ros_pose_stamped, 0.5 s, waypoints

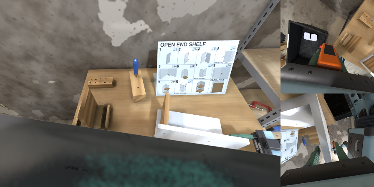R 283 -322 129, 3 99 -16, -100 3 0, 48. L 248 501 383, 0 1 -100, 49 -87 -1, 42. Base. Head 9 53. Camera 96 11 626, 59 9 -80, 15 -99 0
right_pose: {position: {x: 0.2831, y: -0.3220, z: 0.1292}, orientation: {x: -0.530, y: 0.544, z: 0.452, w: 0.467}}
right_gripper: {position: 0.0478}
left_pose: {position: {x: 0.2482, y: 0.5015, z: 0.3832}, orientation: {x: -0.968, y: -0.252, z: 0.000, w: 0.005}}
left_gripper: {position: 0.0418}
base: {forward: 0.0000, left: 0.0000, turn_left: 0.000}
head: {pan: 0.149, tilt: 0.929}

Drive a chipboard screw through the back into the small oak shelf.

right_pose: {position: {x: 0.2852, y: -0.2821, z: 0.0651}, orientation: {x: -0.495, y: 0.505, z: 0.491, w: 0.508}}
left_pose: {position: {x: 0.2480, y: 0.5014, z: 0.3846}, orientation: {x: -0.968, y: -0.252, z: -0.001, w: 0.005}}
left_gripper: {position: 0.0318}
base: {forward: 0.0000, left: -0.0001, turn_left: 0.000}
